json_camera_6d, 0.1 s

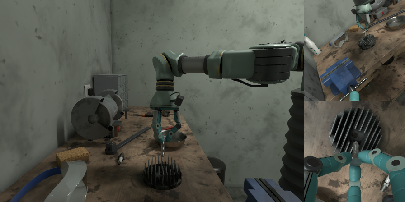R 37 117 563, -4 100 -7, -99 -3 13, 11, tips 0 -12 146, 13 7 146, -11 7 145. L 421 9 285, -87 3 50, 48 -26 84, 142, tips 0 82 147, 71 -41 147, -71 -41 147. Camera 1209, 1 -99 -17
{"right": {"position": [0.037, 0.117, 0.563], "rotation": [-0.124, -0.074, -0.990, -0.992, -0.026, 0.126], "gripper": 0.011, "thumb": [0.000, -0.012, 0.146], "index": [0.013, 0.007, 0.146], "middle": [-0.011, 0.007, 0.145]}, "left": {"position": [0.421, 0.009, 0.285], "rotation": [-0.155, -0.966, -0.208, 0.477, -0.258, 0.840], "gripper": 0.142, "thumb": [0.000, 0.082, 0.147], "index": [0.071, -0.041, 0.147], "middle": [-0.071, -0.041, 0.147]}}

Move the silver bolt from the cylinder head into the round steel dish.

{"right": {"position": [0.036, 0.108, 0.563], "rotation": [-0.123, -0.073, -0.990, -0.992, -0.025, 0.125], "gripper": 0.001, "thumb": [0.000, 0.005, 0.135], "index": [-0.010, -0.005, 0.130], "middle": [0.009, -0.005, 0.131]}, "left": {"position": [0.421, 0.009, 0.285], "rotation": [-0.155, -0.966, -0.208, 0.477, -0.257, 0.841], "gripper": 0.142, "thumb": [0.000, 0.082, 0.147], "index": [0.071, -0.041, 0.147], "middle": [-0.071, -0.041, 0.147]}}
